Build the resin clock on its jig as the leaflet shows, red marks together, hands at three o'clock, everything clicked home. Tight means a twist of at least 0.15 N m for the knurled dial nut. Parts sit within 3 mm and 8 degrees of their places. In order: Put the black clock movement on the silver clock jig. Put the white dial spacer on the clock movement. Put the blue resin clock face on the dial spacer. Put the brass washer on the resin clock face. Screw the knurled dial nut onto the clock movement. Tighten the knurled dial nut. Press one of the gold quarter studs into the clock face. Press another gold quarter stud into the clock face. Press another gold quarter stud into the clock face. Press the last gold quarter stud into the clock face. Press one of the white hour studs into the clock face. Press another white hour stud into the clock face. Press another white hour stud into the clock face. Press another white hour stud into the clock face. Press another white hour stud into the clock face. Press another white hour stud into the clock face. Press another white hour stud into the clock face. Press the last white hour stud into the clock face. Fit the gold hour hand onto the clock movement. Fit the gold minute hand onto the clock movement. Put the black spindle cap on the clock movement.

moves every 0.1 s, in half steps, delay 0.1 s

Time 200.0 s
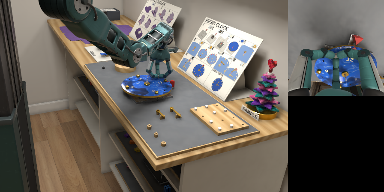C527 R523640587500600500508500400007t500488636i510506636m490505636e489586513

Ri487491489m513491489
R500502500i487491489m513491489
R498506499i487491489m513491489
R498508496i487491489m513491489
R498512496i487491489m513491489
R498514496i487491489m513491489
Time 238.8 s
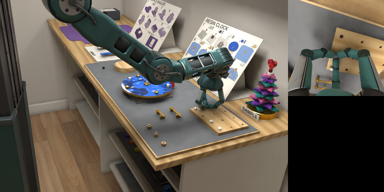C527 R569647532500600500517500401007t500487637i510506637m490506637e513588485

Rt500510493m514492488
hold
hold
R500496500
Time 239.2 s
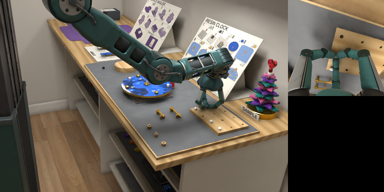C527 R569647532500600500517500401007t500488636i510506636m490506636e513588485

R500486500e500486500
R500472500e500470500
R500458500e500458500
R499448502e500456500
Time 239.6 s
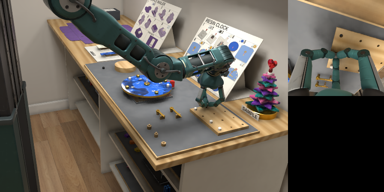C527 R569643532500600500517500401007t500488636i510506636m490506636e513582485

R500446500e500456500
R500454500e500458500
R500460500e500458500
R500458500e500458500
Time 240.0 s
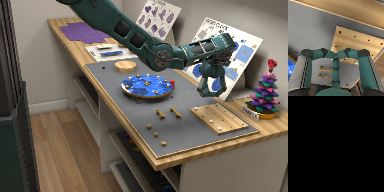C527 R569633532500600500516500401007t500488636i510506636m490506636e513575485

R500458500e500458500
R500460500e500458500
R500458500e500458500
R500458500e500458500
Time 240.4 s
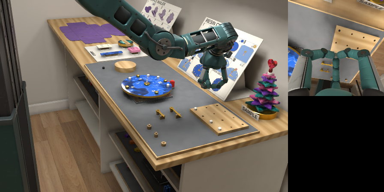C527 R569624532500600500517500401007t500488636i510506636m490506636e513566485

R500466500e500458500
R498480499e500466500
Re500484500
hold
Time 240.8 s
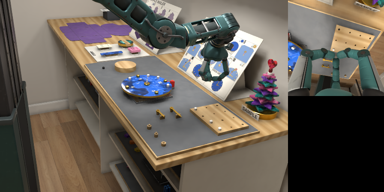C527 R569617532500600500517500401007t500488636i510506636m490506636e513557485

hold
hold
hold
R483498515500496500500
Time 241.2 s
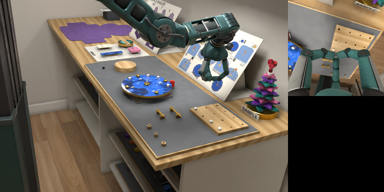C527 R569617532500600500517500401007t500488636i510506636m490506636e513558485

R462498531500490500500
R439502546500484500500
R425502555500478500500
R416504555500476500500
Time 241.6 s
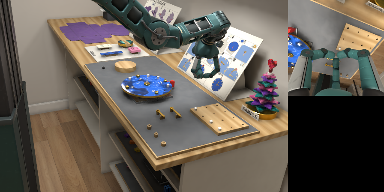C527 R557617541500600500527500404007t500488636i510506636m490506636e506562489

R416508553500478500500
R414516546502478501500
R415524541500476503500
R423540535499476502500
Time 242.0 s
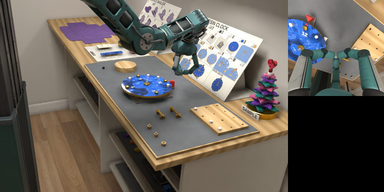C527 R541620550500600500541500409007t500488636i510506636m490506636e499566492

R433554528500478500500
R456558516502482501500
R481552508502488501500
R493538502
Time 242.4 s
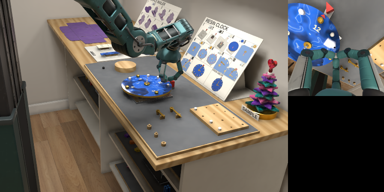C527 R529631555500600500555500416007t500488636i510506636m490506636e492569494

R499524502500498500500
R500512500
hold
hold
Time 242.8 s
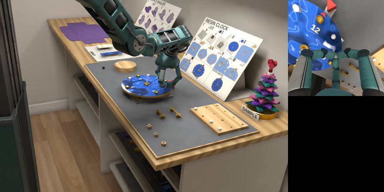C527 R529636555500600500556500417007t500488636i510506636m490506636e492568495

hold
hold
R501508498
R500516497
R498520499501498498500
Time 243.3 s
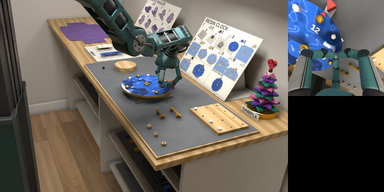C527 R529636555500600500556500417007t500488636i510506636m490506636e492569495

R498518499
R498512499
hold
hold
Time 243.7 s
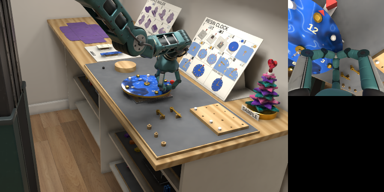C527 R528640555500600500557500418007t500488636i510506636m490506636e492569494

hold
R499504502
R497508500
R499512502
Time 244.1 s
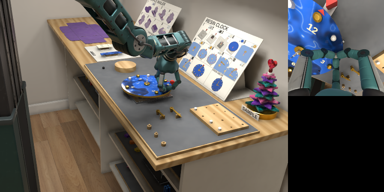C527 R528640555500600500557500418007t500488636i510506636m490506636e492569495

R496516502
R496520502
R496524502499500502500t500509494
R495524503
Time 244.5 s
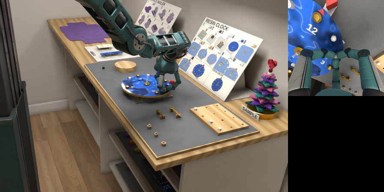C527 R528641555501600501557500418007t500488635i510506635m490506635e493568495

R495520503
R496510502
R497500500
R498494499
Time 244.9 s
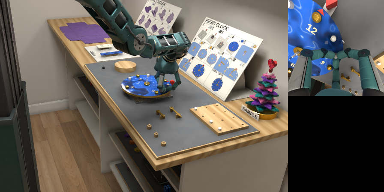C527 R528641555501600501557500418007t500488635i510506635m490506635e493568495

R501490498t500510493
R501488498
R503492497
hold
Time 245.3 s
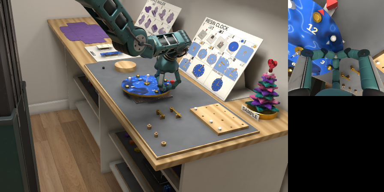C527 R528640555500600500557500418007t500488636i510506636m490506635e492569495

hold
hold
hold
hold
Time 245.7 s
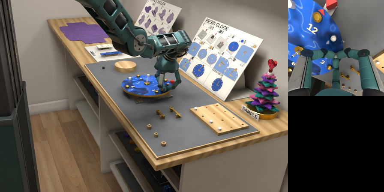C527 R528640555500600500557500418007t500488636i510506636m490506635e492569495

R501500498t500509494i487492490m513493490
R501502498t500504497i494496496m506496496
R501502498t500499500i500500499m501500500
R501498498i501501500m499501500
R507480495500504500500t500498500i502501500m498501500
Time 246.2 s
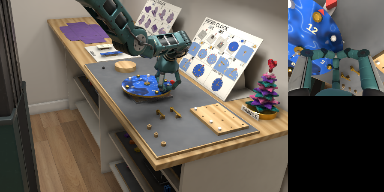C527 R528640555500600500557500418008t500487636i510506636m490506636e493568495

R516466487500510500500t500498500i503502501m497501500
R540468463500518500500t500496500i504503500m496502500
R564480441499528502500t500492500i508505500m492505500
R578492427499534502500
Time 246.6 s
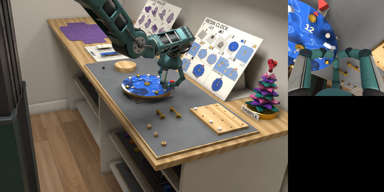C527 R535634549501600500548500412015t500484636i513508636m487508636e494570490

R580498421500534500500
R577500415500534500500
R571500413500534500500t500499501
R565500411500534500500
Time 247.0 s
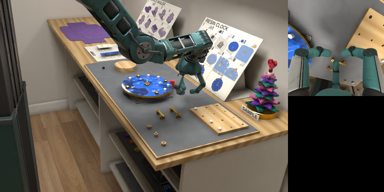C527 R551634532500600500524500403028t500478636i519511636m481511636e499571481

R561500406498534499500
R558500403498536499500
R552500401498536499500
R547502399500534500500
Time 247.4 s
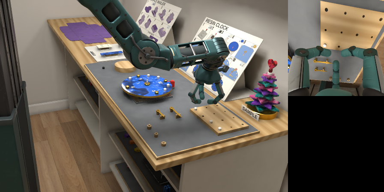C527 R563634515500600500502500400029t500477637i520511636m480511636e502571474

R542506400500532500500
R530518419498528499500
R520528444498520499500
R508530471498510499500
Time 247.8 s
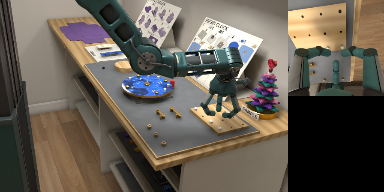C527 R572635494500600501478501402029t500477637i520511636m480511636e503572465

R505522491498504499500
R500514500
hold
hold
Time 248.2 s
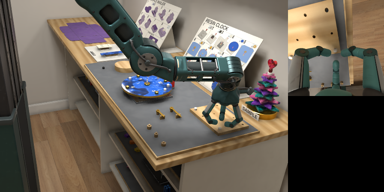C527 R573640491500600500473500404029t500477637i520511636m480511636e504571464

hold
hold
R499514502t500501499i499499500m501499500
R500528503t500504498i496498498m504498498
R500532503t500503500i498499501m501499501
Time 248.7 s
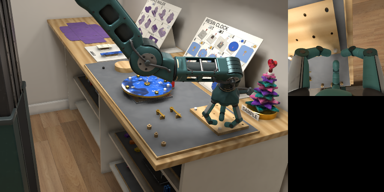C527 R573642491500600500473500404028t500478636i519511636m481511636e505571464

R502528501t500502499i498499499m502499499
R500516500t500505497i493496496m507496496
Rt500500499i499499500m501499500
Rt500504498i494497497m506497497
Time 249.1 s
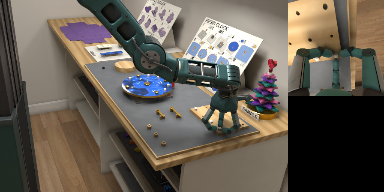C527 R573647491500600500473500404021t500481635i516509635m484509635e506570464

Rt500498503i503502503m497501503
Rt500500502i500500502m500500502
Rt500503503i498499503m501499503
Rt500505501i497498501m503498501
Rt500505500i496498500m504498500
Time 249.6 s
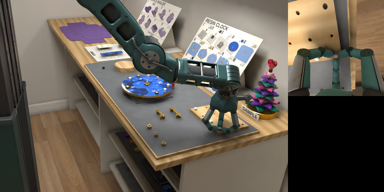C527 R573647491500600500473500404017t500483636i514508636m486508636e506570464

Rt500505500i495497500m504497500
Rt500505500m504498500
Rt500502498i497498497m503498497
Rt500506494i491495492m509495492
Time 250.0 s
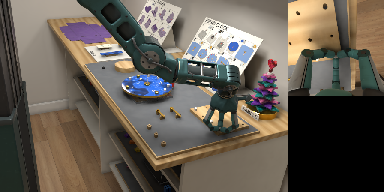C527 R573647491500600500473500404008t500488638i511506638m489506637e506570464

Rt500510490i486492486m514492487
hold
R500496500t500510493
R500476503500498500500
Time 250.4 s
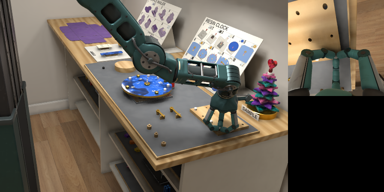C527 R573647491500600500473500404007t500488636i510506636m490506636e506570464

R498454509500494500500
R488440531500486500500
R475438559500478500500
R464450582500474500500
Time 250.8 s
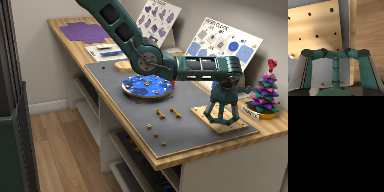C527 R572639494501600500478500402007t500488636i510506636m490506636e504571465

R457466594499474502500
R449480598500476503500
R444488597502476501500
R438494592502474501500
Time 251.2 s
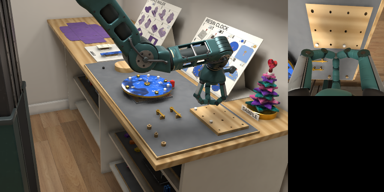C527 R563630513500600500497500400007t500488636i510506636m490506636e500572473

R435496589500474500500
R431500585500474500500
R426500584502474501500
R422500581502474501500
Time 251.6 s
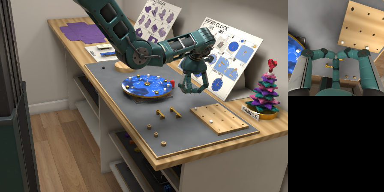C527 R549630532500600500516499401007t500488636i510506636m490506636e495573481

R418500575500474500500
R415500570500474500500
R413500566502474501500
R408500562502474501500
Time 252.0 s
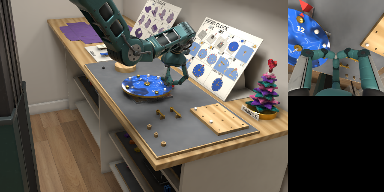C527 R532630548501600499535499406007t500488636i510506636m490506636e489574488

R405500557502474501500
R401500551500474500500
R400500547500474500500
R398500543502474501500
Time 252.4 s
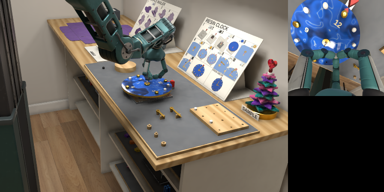C527 R508630562501600500554499416007t500488636i510506636m490506636e479575494

R400502537500476503500
R416514527500478503500
R438524516500484500500
R468526508500490500500
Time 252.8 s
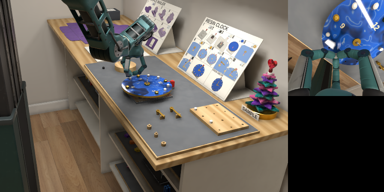C527 R491631569500600500567500426007t500488636i510506636m490506636e474575497

R490522502
R500514500502500501500
hold
hold
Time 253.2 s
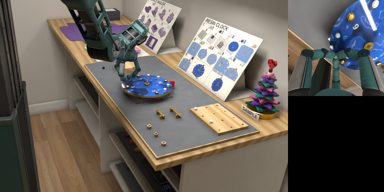C527 R486636570500600500570500429007t500488636i510506636m490506636e472575497

hold
hold
R502508501
R503516500
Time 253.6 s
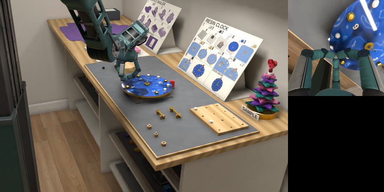C527 R486636570500600500570500428007t500488636i510506636m490506636e472575497

R503520500
R503518500
R503512500
hold
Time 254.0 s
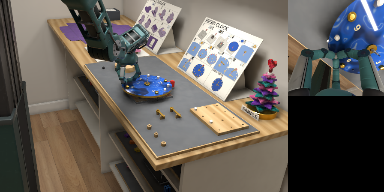C527 R487640570500600500570500429007t500488636i510506636m490506636e472575497

hold
hold
R503504500
R503508500
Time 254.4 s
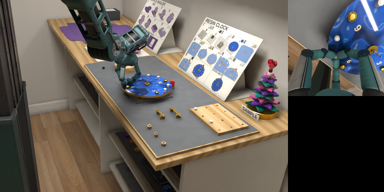C527 R487640570500600500570500429007t500488636i510506636m490506636e472575497

R506512499
R507518498
R507522498
R508524499
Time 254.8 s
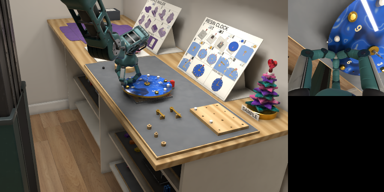C527 R487641570500600501570501429007t500488635i510506635m489506635e473575498

R508524499
R507520498
R505512497
R504502498
